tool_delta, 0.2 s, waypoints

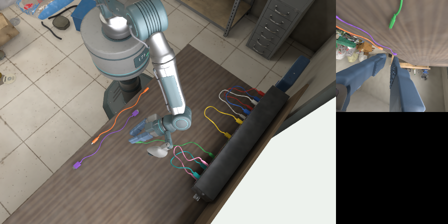R -138 963 272, -82 54 -20, 14 -15 -98, 16. Base. Camera 1067, 1 92 38, 100 -1 0

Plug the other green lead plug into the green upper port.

R508497504502498500500 B500500500
